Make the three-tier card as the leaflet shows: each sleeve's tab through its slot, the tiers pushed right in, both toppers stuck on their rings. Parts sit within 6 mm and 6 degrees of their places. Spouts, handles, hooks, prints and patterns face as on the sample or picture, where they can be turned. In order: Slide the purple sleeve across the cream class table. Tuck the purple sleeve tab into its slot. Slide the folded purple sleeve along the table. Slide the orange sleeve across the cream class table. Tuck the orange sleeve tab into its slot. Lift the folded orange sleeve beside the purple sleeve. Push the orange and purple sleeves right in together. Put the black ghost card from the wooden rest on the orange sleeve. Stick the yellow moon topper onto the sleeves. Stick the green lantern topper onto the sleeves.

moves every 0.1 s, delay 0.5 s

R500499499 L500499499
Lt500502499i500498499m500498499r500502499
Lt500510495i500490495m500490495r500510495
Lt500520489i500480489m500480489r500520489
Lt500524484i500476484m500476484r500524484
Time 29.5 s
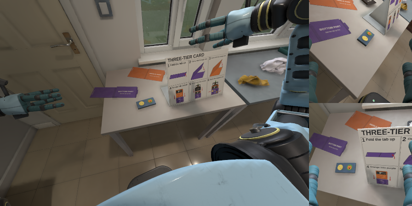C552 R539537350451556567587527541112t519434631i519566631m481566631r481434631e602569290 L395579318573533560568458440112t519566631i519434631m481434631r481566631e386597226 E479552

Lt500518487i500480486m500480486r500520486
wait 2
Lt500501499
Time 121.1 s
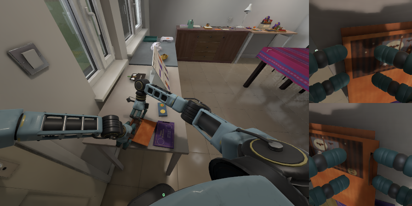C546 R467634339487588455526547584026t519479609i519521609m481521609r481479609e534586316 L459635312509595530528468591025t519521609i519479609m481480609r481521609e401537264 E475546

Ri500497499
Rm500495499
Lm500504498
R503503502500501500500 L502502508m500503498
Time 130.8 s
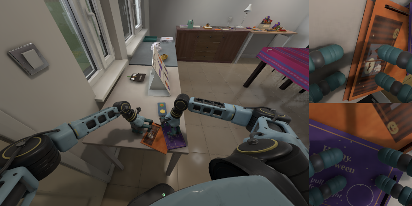C546 R512641327474595484448500585034t519475609i519525609m481526610r481475610e592578299 L481640328552585492584447487033t519525610i519475609m481475610r481525610e412572270 E475546

R508499501495496507500 L517495493516525503500
R508499501495496507500 L517496493517526503500
R508500501495496507500 L517496492517526503500
R507500501495496507500 L516496492517526503500
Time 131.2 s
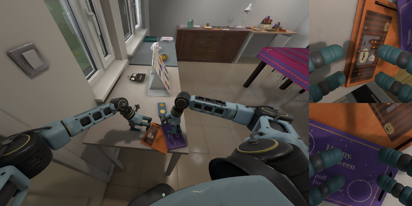C546 R512637327473595483447500585034t519475609i519525609m481526610r481474610e594576298 L481634327551585493583448481033t519525610i519475610m481475610r481525610e410568270 E475546

R508500501495496507500 L516495492517526503500
R508500501495496507500 L517495492517526504500
R508500501495496507500 L517495492517526504500
R508500501495496507500 L517496492517526503500
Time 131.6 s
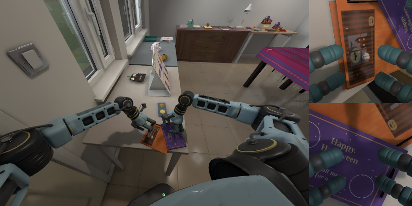C546 R515637327466591476444501583034t519475609i519525609m481525609r481475609e595574297 L486632325547588495575457449033t519525610i519475610m481475610r481525610e412566271 E475546

R508500500495496507500 L516496492517526503500
R508499500495496507500 L517496492518527503500
R507499501495497507500 L516496493517525503500
R505499500 L511497494512518502500
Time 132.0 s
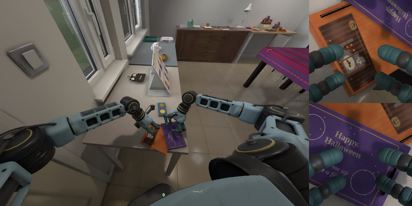C546 R517637328460586469440501580034t519475609i519525609m481525609r481475609e596574296 L491631323542591499557473422033t519525610i519475610m481475610r481525610e414564272 E475546

hold
R500500499500499501500
hold
hold
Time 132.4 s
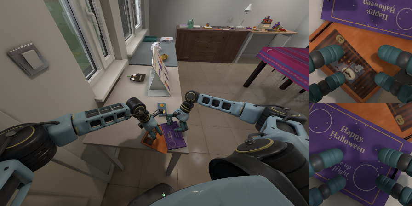C546 R520637328455581462436500577034t519475609i519525609m481525609r481475609e597574296 L497630321539592505531492405033t519525610i519475609m481475610r481525610e416563273 E475546

R500499499
Lt500503503i500497503m500498503r500503503
Lt500518512i500481512m500481512r500519512
Lt500538515i500454514m500455514r500546514
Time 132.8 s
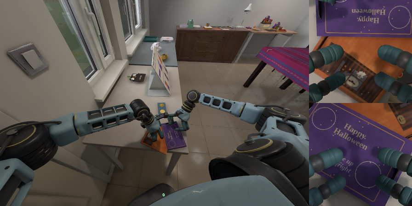C546 R521637329453578460435500576034t519475609i519525609m481525609r481475609e596574296 L499629320539592507519500402033t519525610i519475610m481475610r481525610e416562273 E475546

Lt500553505i500443505m500444505r500557505
Lt500551491i500449492m500449492r500551492
Li500469488m500469488r500531488
Lt500514491i500485491m500485491r500515491
hold
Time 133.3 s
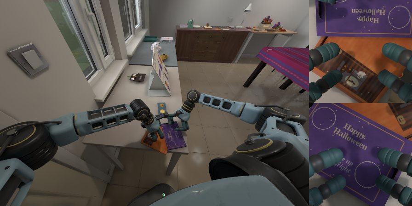C546 R521637329453578460435500576034t519475609i519525609m481525609r481475609e596574296 L499629320539592507519500402069t519543622i519458621m481457622r481543622e416562273 E475546

hold
R501502494 L500504499t500487508i500513508m500513508r500487508
R501504491 L500509499
R501506491 L500513499t500488507
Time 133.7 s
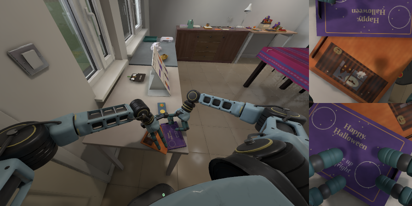C546 R521637329453578460435500576034t519475609i519525609m481525609r481475609e596574296 L499629320539592507519500402112t519594614i519407614m481407615r481593614e416562273 E475546

R501507494 L500515499i500505503m500508505r500491505
R500508497 L499515499t500496503i500505503m500504502r500496503
R500507498 L499514499t500498501i500503502m500502501r500498501
L499513499t500490505i500516507m500514506r500486506
L500512499t500497502i500507504m500507504r500493504
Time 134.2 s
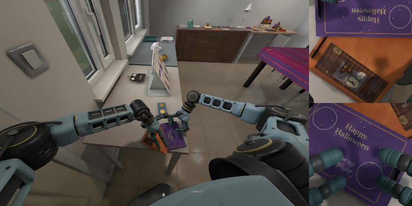C546 R521638327453578460435500576034t519475609i519525609m481525609r481475609e597573295 L499631320539592507519500402112t519583620i519416620m481416620r481584620e417563273 E475546

Rr500499501 L500510500t500492504i500514506m500514506r500485506
Rm500501501 L500508500t500504499i500494498m500494498r500506498
Rr500499502 L497505501500498500500t500504498r500507497
L495505502500497500500m500491496r500508496
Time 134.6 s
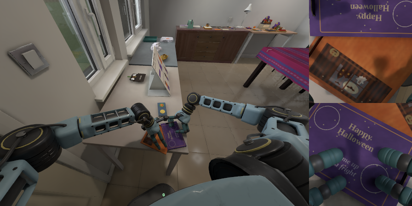C546 R521639327453579460435500576034t519475609i519525609m481525609r481476609e597574295 L499636320539592507519500402112t519578623i519421623m481422623r481578623e418566273 E475546

Rm500501501 L491504503500494500500m500493496r500507496
Rm500501502 L488504504501491500500m500494496r500507496
Rr500498503 L485503504500488500500m500494496r500506496
L485502503500486500500e489492498
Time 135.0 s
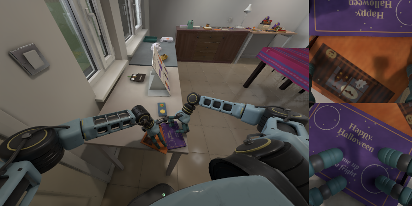C546 R521639327453579460435500576034t519475609i519525609m481525609r481476608e597574296 L499639321539592507519500402112t519574626i519429627m481428627r481572627e418567273 E475546

L485501501500484500500
Rr500498503 L486501499500483500500r500503499
L487501497500483500500m500498499r500501500
Rm500502502 L488500496500483500500m500499500r500500501
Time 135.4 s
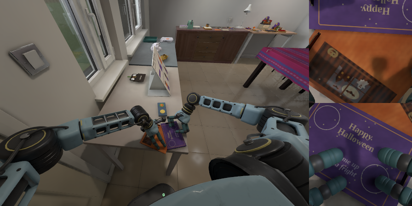C546 R521639327453579460435500576034t519475609i519525609m481525609r481476608e597574296 L496639322538592510526500404112t519577624i519423625m481423624r481578624e416567273 E475546

Rm500502503r500497504 L491501494500484500500r500499501
L494501494500486500500m500501501r500498502
L496500495500490500500r500497502
Lm500502501r500496502
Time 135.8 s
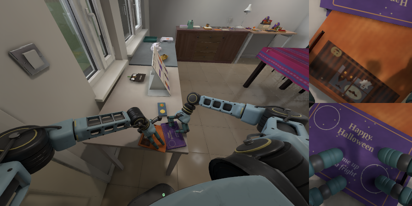C546 R521639327453579460435500576034t519475609i519525609m481524609r481476609e597574296 L492640322536592517543500410112t519577624i519423625m481420623r481581622e412564272 E475546

L499501499m500502501r500496502
Rm500503502 Lm500503501r500495502
hold
Lm500504501r500494503
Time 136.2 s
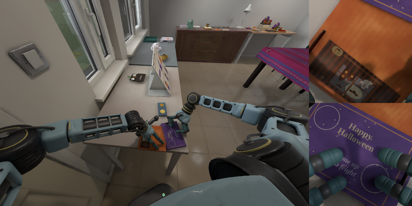C546 R522639327453579460435500576034t519475609i519525609m481524609r481476609e597574296 L489640321532592523558500418112t519577624i519423625m481420623r481581622e410562271 E475546

L500499500m500504502
Rr500496504 L500495500r500494504
R499504499 L502493498500501500500m500504503r500493504
L507494496500503500500m500502501
L508499495500504500500m500499500r500499500
Rm500504502 L506506496r500503498
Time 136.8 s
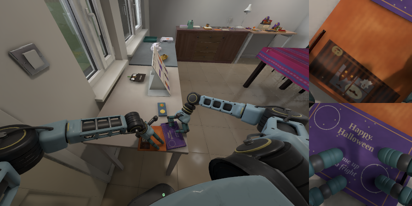C546 R522639327453579460435500576034t519475609i519525609m481525609r481476609e597574296 L489640321531592523560500420112t519577624i519423625m481421623r481580623e410562271 E475546

L502508498
Rr500495503 L499506501
Rr500495503 L497504502500499500500r500502499
Rr500495503 L497503503501497500500
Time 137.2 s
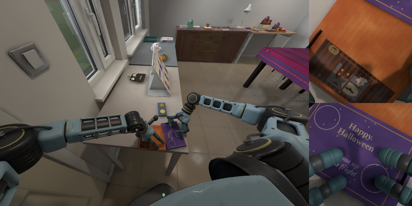C546 R522639327453579460435500576034t519475609i519525609m481524609r481476609e597574295 L490638320532592523559500419112t519577624i519423625m481424625r481574626e410561271 E475546

Rr500495503 L496503503501496500500r500501500
Rr500495504 L496503502500495500500
L497503501500494500500
Rr500494504 L499503499500493500500m500498499
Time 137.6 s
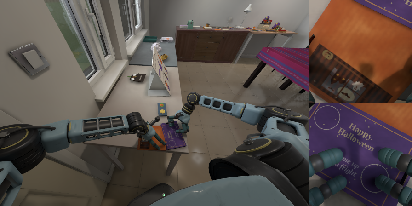C546 R521639327453579460435500576034t519475609i519525609m481525609r481476609e597574296 L491639319532592522557499418112t519577624i519423625m481423624r481577624e411562272 E475546

L501503497500492499500
L504503496500492499500r500499501
L507503496500492500500
L509503496500492500500
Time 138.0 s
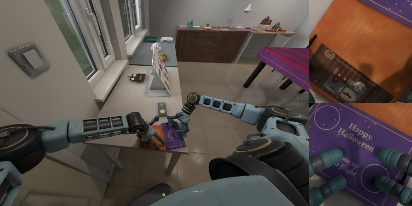C546 R521639327453579460435500576034t519475609i519525609m481525609r481476609e597574296 L490639320531592524561500420112t519577624i519423625m481424625r481578624e411562272 E475546

L510503497500493500500m500498499
Rr500494504 L511503498500494500500r500499501
Rm500504502 L509503499m500498499
hold
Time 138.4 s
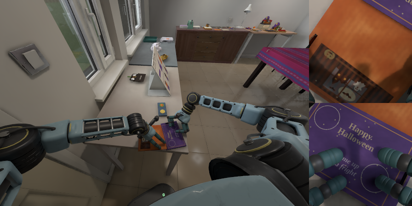C546 R521639327453579460435500576034t519475609i519525609m481525609r481476609e597574296 L491639320530592526566500425112t519577624i519423625m481423625r481578624e412562272 E475546

hold
Rr500493504 L501503500501499500500
hold
Rm500505502
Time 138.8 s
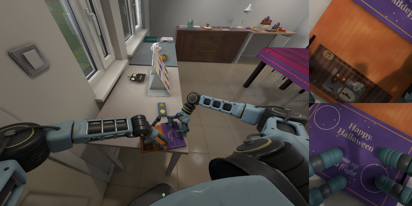C546 R522639327453579460435500576034t519475609i519525609m481525609r481475609e597574296 L494639319527592527571499430112t519577624i519423625m481422624r481577625e414562273 E475546

L499502500501500500500t500495504i500509505m500506504r500493504
L494496499501505500500t500489507i500515506m500513507r500487506
L488491498501510500500t500488506i500514505m500513507r500487506
L481490496501516500500t500489504i500510503m500514506r500487505
L477492495501520500500t500495501m500511503r500490503
L475494495501523500500t500496500m500504501
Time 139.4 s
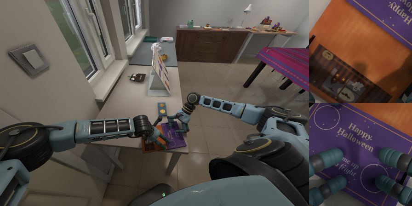C546 R522639327453579460435500576034t519475609i519525609m481525610r481475609e597574296 L495639319527592527572499431112t519577624i519423625m481422624r481577625e415562273 E475546

Rm500504502 L475496494500524500500t500498501i500505502m500504502r500495502
L475497494500524500500t500492502i500513503m500512503r500487503
L475497494500524500500t500498501i500504501m500504501r500496501
L475497495500524500500t500495500i500508501m500509501r500491501
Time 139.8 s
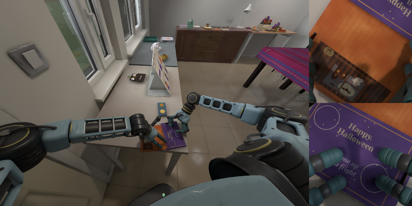C546 R521639327453579460435500576034t519475609i519525609m481525610r481475609e597574295 L491637318531592525563500423110t519564631i519437631m481435631r481565630e409560271 E475546

L476498495500522500500t500503498i500493498m500495498r500506498
L484504497500516500500
L493509498t500504499
L501511499
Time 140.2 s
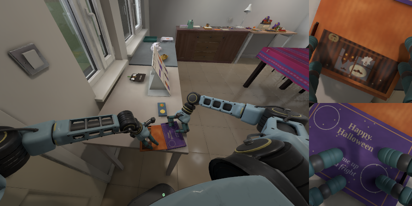C546 R521639327453579460435500576034t519475609i519525609m481525610r481475609e597574295 L483636316536592516540500408096t519558633i519445633m481443633r481556633e402560267 E475546

L506508500
L511505501
L515502501
Rm500503502 L518501502
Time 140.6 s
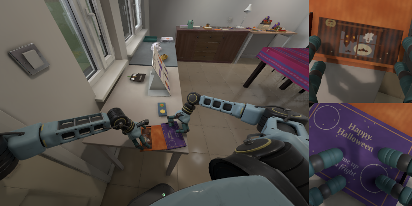C546 R522639327453579460435500576034t519475609i519525609m481525610r481475609e597574295 L476636314539592508518500402102t519559631i519442632m481441632r481558632e398562265 E475546

L520501502
L522501503501499500500r500498501
L522501503
L523501502r500497502
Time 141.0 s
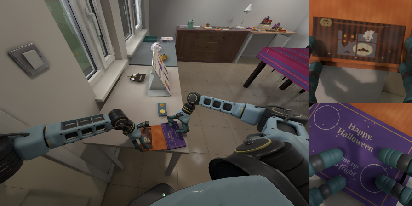C546 R522639327453579460435500576034t519475609i519525609m481525610r481475609e597574295 L478638315539592506517500401105t519561631i519440631m481440631r481562630e401563266 E475546

L522501502501499500500r500496502
L520501502r500495502
L515501502r500494502
L511501502
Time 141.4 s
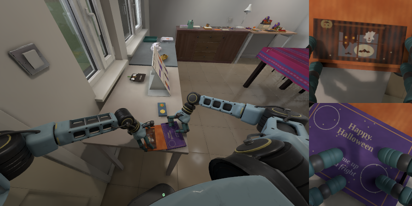C546 R522639327453579460435500576034t519475609i519525609m481525610r481475609e597574295 L484638315539592506517499401105t519561631i519440631m481440631r481563630e406564269 E475546

L508501501r500493502
Lr500492502
hold
Lm500499499r500491502
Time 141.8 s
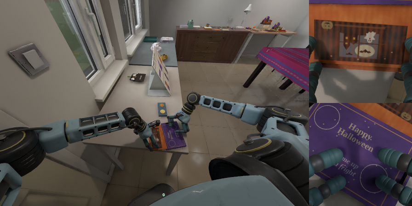C546 R521639327453579460435500576034t519475609i519525609m481525610r481475610e597574295 L491638316538592506518499402105t519561631i519440631m481440631r481564631e411564271 E475546

Rm500502502
Rr500494504 Lr500491502
Lr500491502
L499499501r500490502
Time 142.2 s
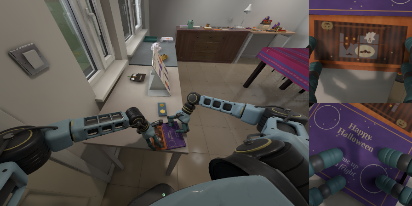C546 R522639327453579460435500576034t519475609i519525609m481525610r481475610e597574296 L493638316538592506518499402105t519561631i519440631m481439631r481563631e412564272 E475546

L497494500
L494493500m500500501r500490503
L490496500501501500500m500501501
Rr500495504 L491501500
L495505500r500502500
L501506500r500506499
L505504500r500507498e505500502
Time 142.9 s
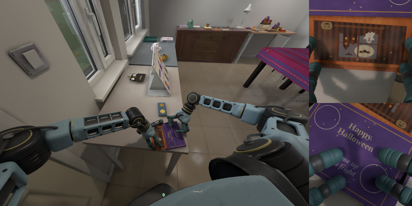C546 R521639327453579460435500576034t519475609i519525609m481525610r481475610e597574295 L493637316538592507518500402105t519561631i519440631m481439630r481560631e411564271 E475546

L508502500e507499503
L508500501r500503499e507498503
Rr500495503 L506500501
Rm500501501
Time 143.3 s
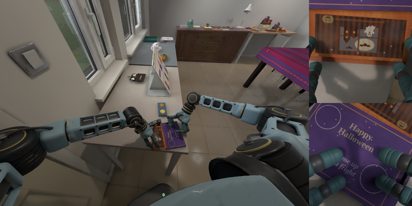C546 R521639327453579460435500576034t519475609i519525609m481525610r481475610e597574295 L491638316539592507517500401105t519561631i519440631m481439631r481555633e410564271 E475546

hold
hold
hold
hold
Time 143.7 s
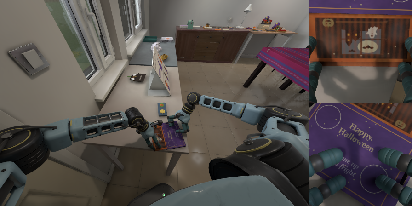C546 R521639327453579460435500576034t519475609i519525609m481525610r481475610e597574295 L493638317538592507517500401105t519561631i519440631m481439631r481561631e412564272 E475546

L501500500r500499500
hold
Rr500496503
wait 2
R500500498 L501496499
R500495498 L500491499
R500489498 L496485499
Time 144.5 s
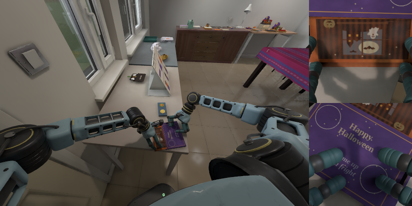C546 R522639327453579460435500576034t519475609i519525609m481525610r481475610e597574295 L494638317538592507517500401105t519561631i519440631m481439631r481561631e413564272 E475546

R499482498m500499500 L492480498
R499477498m500499499r500501499 L490477497
R499477498r500503497 L490477496
R500483499 L494484497
hold
L499497499
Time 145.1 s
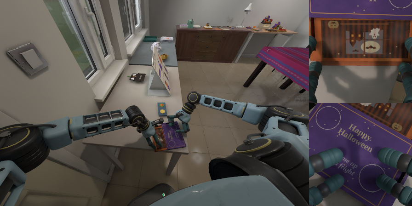C546 R521636326453578460435500576034t519475609i519525609m481526611r481472612e598572294 L493634317538592507517500401105t519561631i519440631m481439631r481561631e411561271 E475546

L499499499
hold
hold
hold
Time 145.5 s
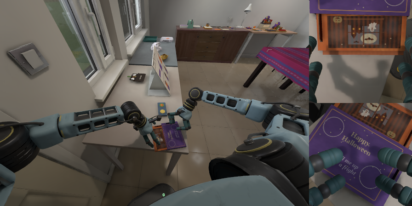C546 R521630327453578460435500576034t519475609i519525609m481525610r481475610e599569295 L491628316538592507517500401105t519561631i519440631m481439631r481561631e408558270 E475546

hold
L499500498
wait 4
Lt500501500i500499500m500499500r500501500
Lt500503500i500497500m500497500r500503500
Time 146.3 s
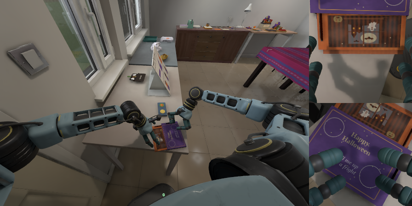C546 R521630327453578460435500576034t519475609i519525609m481525610r481475610e599569295 L490628316538592507517500401105t519561631i519440631m481439631r481561631e408558270 E475546

Lt500504500i500496500m500496500r500504500
Lt500504500i500496500m500496500r500504500
Li500497500m500497500r500503500
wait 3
L500499499
R500496498e499496501 L500496499e501497500
R500491498e499490501 L500491499e501492500
R500484498e499484501 L499484498e500485500
R499477498e499478501 L499477498e500478500
R499471499e499473501 L499470498e500472500
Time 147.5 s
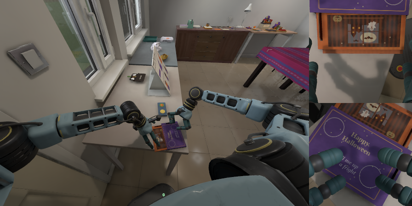C546 R521630327453578460435500576034t519475609i519525609m481525610r481475610e599569295 L490628316538592507517500401112t519566631i519434631m481434631r481566631e408558270 E475546

R500465499e500469501 L500465499e500468500
R500465499e500470501 L500465499e500469500
R500469499e500473501 L500469499e501472500
R500473499e499476501 L500473499e501475500
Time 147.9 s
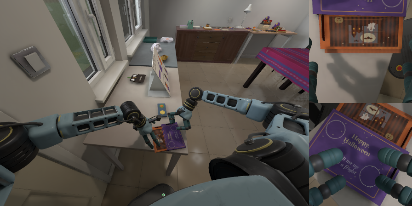C546 R521630326453578460435500576034t519475609i519525609m481525610r481475610e599569295 L490628316538592507517500401112t519566631i519434631m481434631r481566631e408558270 E475546

R499474498e499476500 L499474499e501475500
R499471498e499474500 L499472499e501473500
R499470498e499473501 L499471499e501472500
R500470499e499473501 L500471498e501473500
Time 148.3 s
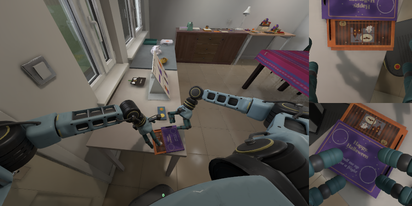C546 R521628327453578460435500576034t519475609i519525609m481525610r481475610e599568295 L490627316538592507517500401112t519566631i519434631m481434631r481566631e408557270 E475546

R500472499e499474501 L500472498e501473500
R500473499e499475501 L500473499e501474500
R500474498e499476501 L499474499e501475500
R500474498e499476501 L499474499e501475500
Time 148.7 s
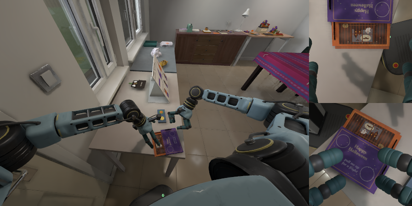C546 R521628326453578460435500576034t519475609i519525609m481525610r481475610e599568295 L490627316538592507517500401112t519566631i519434631m481434631r481566631e408557270 E475546

R499474498e499476501 L499474498e501475500
R499474499e499476501 L500474498e501475500
R499476499e498477501 L500476498e501476500
R500480499e498479501 L500480499e502478501
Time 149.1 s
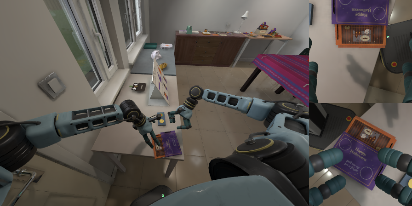C546 R521628326453578460435500576034t519475609i519525609m481525610r481475610e599568295 L490627316538592507517500401112t519566631i519434631m481434631r481566631e408557270 E475546

R500486498e498485501 L499486499e502484501
hold
hold
hold
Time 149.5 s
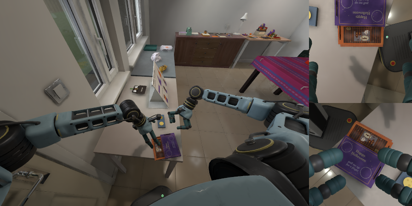C546 R521628326453578460435500576034t519475609i519525609m481525610r481475610e599568295 L490627316538592507517500401112t519566631i519434631m481434631r481566631e408557270 E475546

hold
L500499498 B498497499
B492488497
B484476495
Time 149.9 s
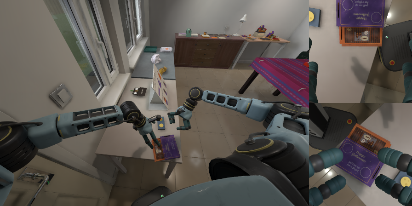C546 R521630326453578460435500576034t519475609i519525609m481525610r481475610e599568295 L490628316538592507517500401112t519566631i519434631m481434631r481566631e408558270 E475546

B480470494
R507500498 B483474495
L503499499500500500500 B491486497
B497494499
B500493500
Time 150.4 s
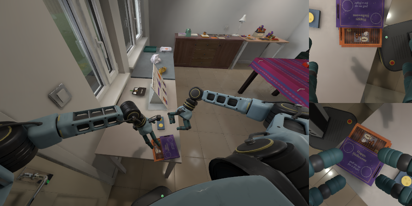C546 R523630326453579460435500576034t519475609i519525609m481525610r481475610e604568293 L491628316539592507517500401112t519566631i519434631m481434631r481566631e413558270 E475546

B500486501
B499478500
B498470499
L509499499 B498464499
